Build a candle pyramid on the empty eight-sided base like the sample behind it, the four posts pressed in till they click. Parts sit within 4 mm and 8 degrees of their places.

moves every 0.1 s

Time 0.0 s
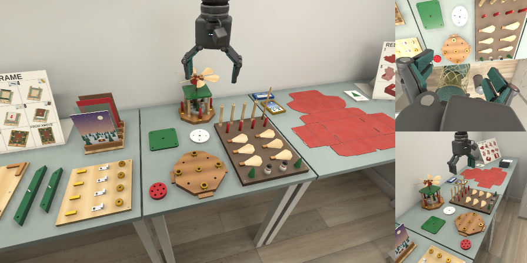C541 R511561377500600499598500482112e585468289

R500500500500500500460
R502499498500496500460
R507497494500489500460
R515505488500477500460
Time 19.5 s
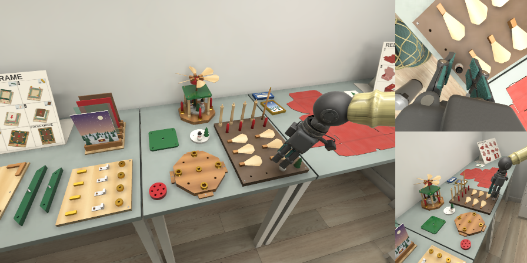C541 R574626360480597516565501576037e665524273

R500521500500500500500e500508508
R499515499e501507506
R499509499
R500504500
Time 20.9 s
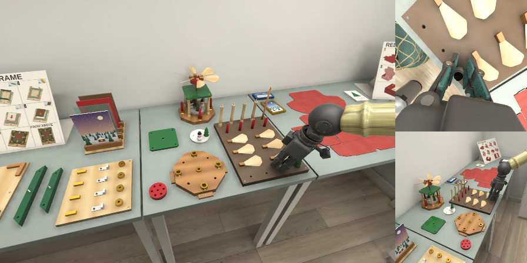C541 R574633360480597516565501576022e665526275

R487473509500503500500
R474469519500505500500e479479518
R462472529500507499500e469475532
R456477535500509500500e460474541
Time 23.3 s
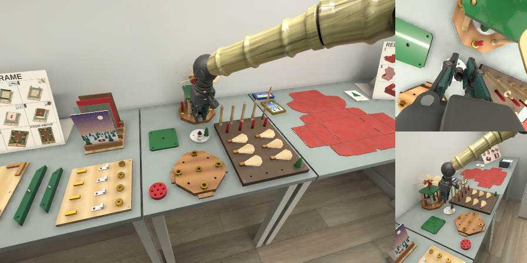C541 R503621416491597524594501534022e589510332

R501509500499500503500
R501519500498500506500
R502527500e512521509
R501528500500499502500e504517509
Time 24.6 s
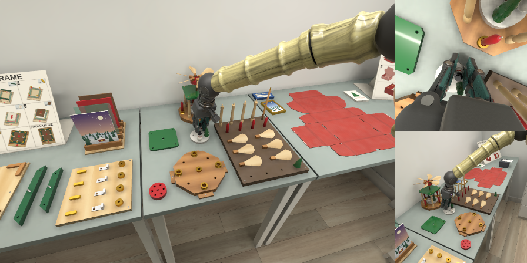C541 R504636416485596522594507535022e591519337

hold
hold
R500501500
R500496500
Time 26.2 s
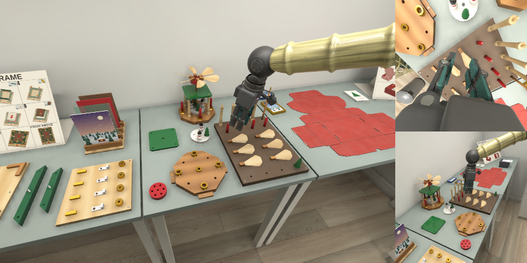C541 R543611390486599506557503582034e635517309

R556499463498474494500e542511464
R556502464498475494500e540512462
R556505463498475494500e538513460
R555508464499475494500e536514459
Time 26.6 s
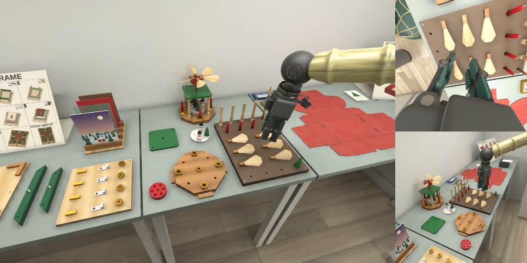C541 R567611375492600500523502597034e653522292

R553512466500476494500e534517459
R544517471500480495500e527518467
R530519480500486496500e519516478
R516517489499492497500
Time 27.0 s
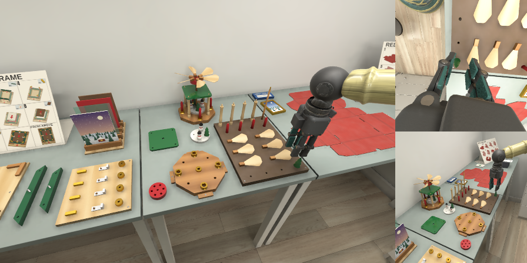C541 R585618363499600500494500600034e665529278

R506513495
R501507499
R500504500
R500502500
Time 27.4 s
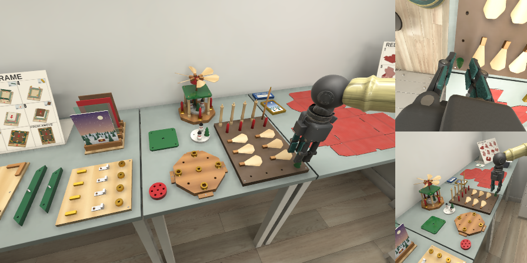C541 R587621361500600499492501600034e666531277

hold
hold
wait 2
R499510500501499500500
R499520500
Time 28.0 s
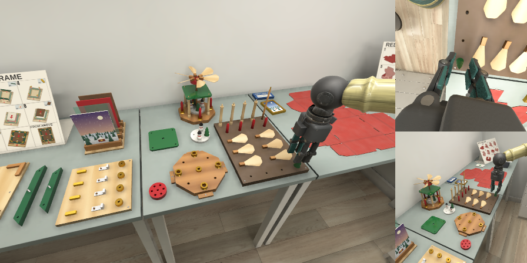C541 R587623361500600499491501600034e666531278

R500524500
R500521500e501509506
R499515500e502509504
R499509500
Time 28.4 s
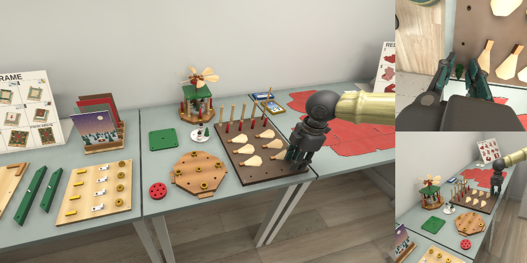C541 R587632361500600499491501600034e666535280

R500504500
R500502500
hold
R499500500
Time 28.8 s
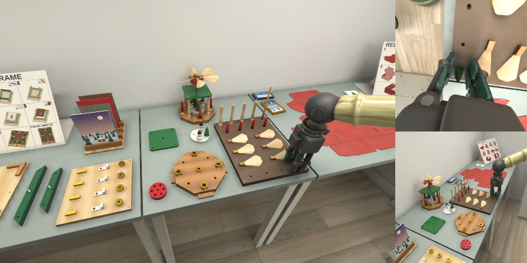C541 R587634361500600500491500600034e666535281

R499500500500500500483
hold
hold
hold
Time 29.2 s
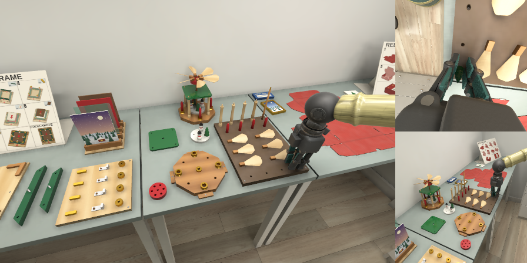C541 R587634362500600500491500600019e666535281

hold
hold
R499491500
R497481501
R487471506
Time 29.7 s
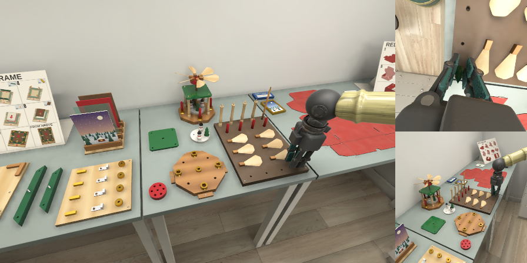C541 R587630362500600500491500600019e666534280

R474466512e484481515
R460468519e474479528
R450474524e466478538
R445480527e460480543
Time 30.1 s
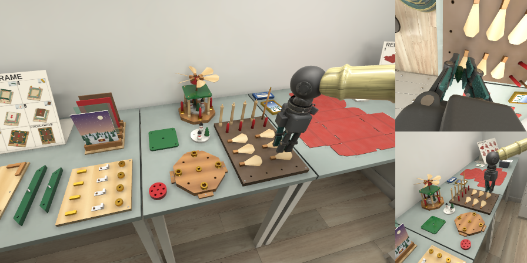C541 R571617369500600499491501600019e655524291

R444484528e458483543
R443489527e456487542
R443491528e455490540
R443494528e454494539
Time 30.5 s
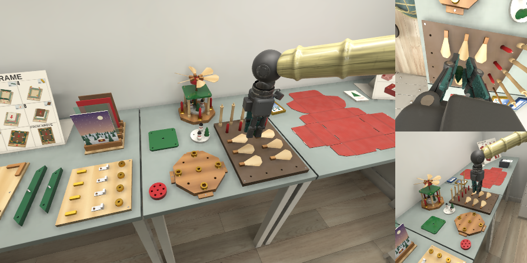C541 R547611381500600499491501600019e636518309

R442496528e452497538
R443498528e451499536
R443500528e450502534
R443503528501501500500e449505532
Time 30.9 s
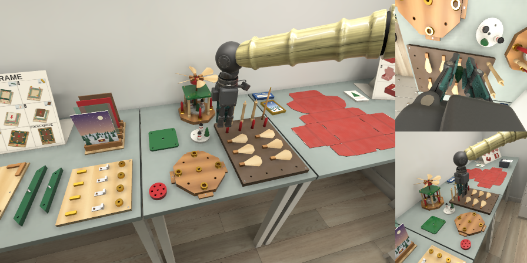C541 R523610393500600499491501600019e615518326

R443506528e448509531
R446511527e449512528
R452515525e454515525
R465517518
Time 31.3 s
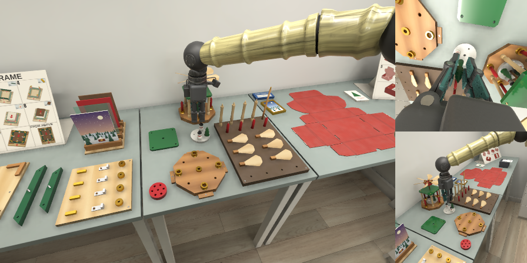C541 R499614405501600499492501600019e592522338

R479517512
R492514506
R499509502
R501505500
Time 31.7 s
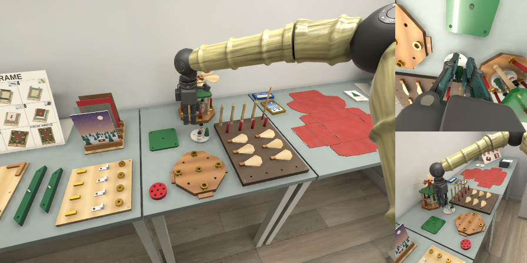C541 R493620408501600499492501600019e586526341

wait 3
R500500500
hold
hold
R500509500499500501500
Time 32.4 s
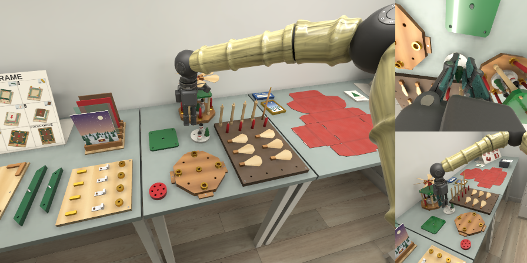C541 R494621408500600500492500600019e586526342

R500519500
R501526500e502516506
R500526499
R500520499
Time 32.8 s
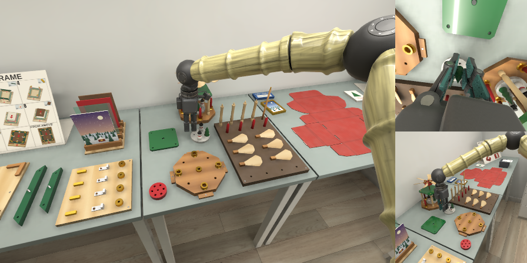C541 R494631408499600498492501600019e587532344

R500513500
R499508500
R499506500
R500504500
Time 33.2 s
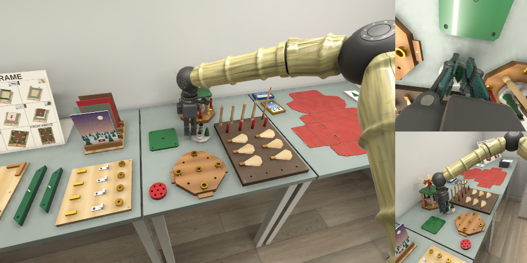C541 R494635408500600499492501600019e586534345

R500502499
hold
hold
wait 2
R500500500500500501509
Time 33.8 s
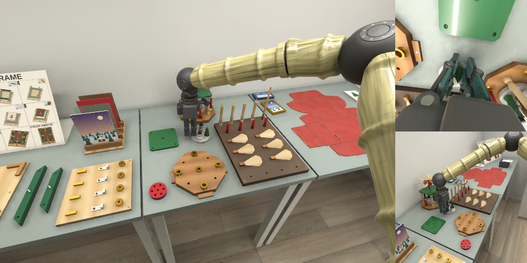C541 R494636408500600499492501600019e586534345

hold
hold
hold
R500495500
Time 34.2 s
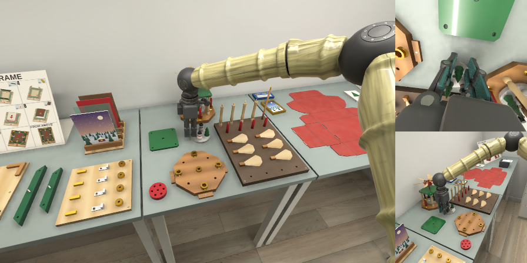C541 R494636408499600499492501600028e586534345

R500487500
R500473500e502488495
R500458500e503482492
R501447500500498500540e505477489
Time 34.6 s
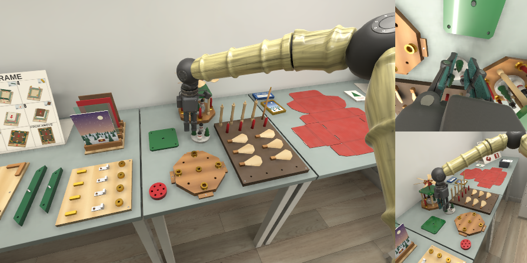C541 R494625408499600499492501600028e587529342

R504442499500494500540e506475487
R509446499500487499540e511482488
R516459499500478499540
R520483500500474500532
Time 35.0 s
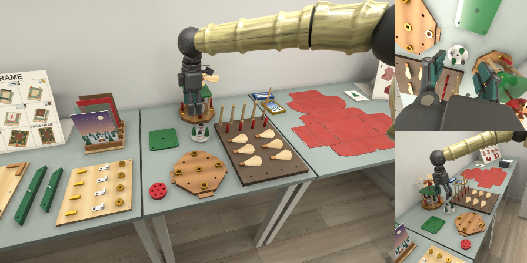C541 R498603408499600499473501596082e592521337

R519508500500474500500
R515530500500479500500e515521505
R509546500500486500500e510527509
R505547500500493500500e504525510
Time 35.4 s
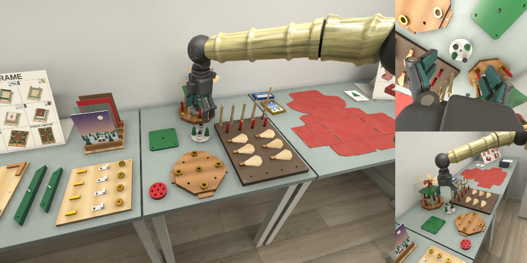C541 R504613408499600499445500583102e599528338

R502537500e500518508
R499523499e499511505
R499513499500500500500
R500507500
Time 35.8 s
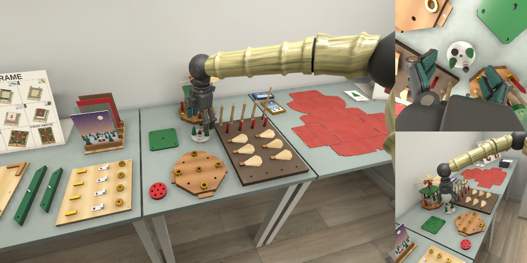C541 R505624407499600499443500582102e599534341

R500504500
hold
hold
R500500500
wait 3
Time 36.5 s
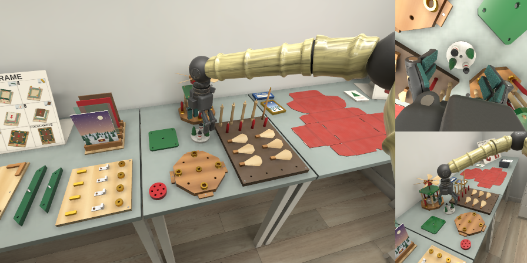C541 R505626407499600499443500582102e599534341

R500508499500500499500
R500518499
R500526499e498512505
R500528500e499516506
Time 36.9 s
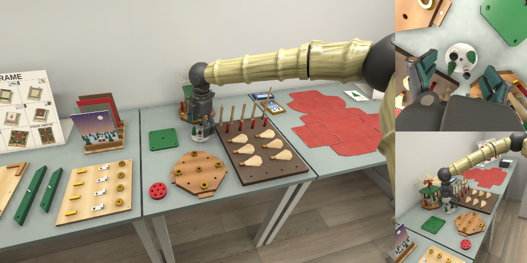C541 R505632407500600499443501582102e598537342

R500524500
R500518500
R499511499
R499506499
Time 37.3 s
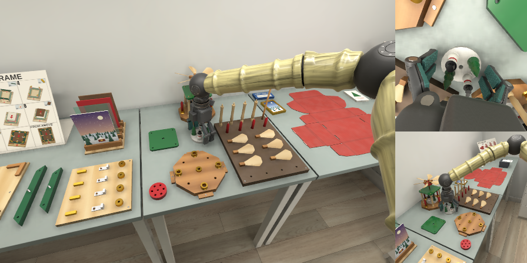C541 R505641407500600499443501582102e598541344

R500503500
R500502500
hold
R500500500500500500480
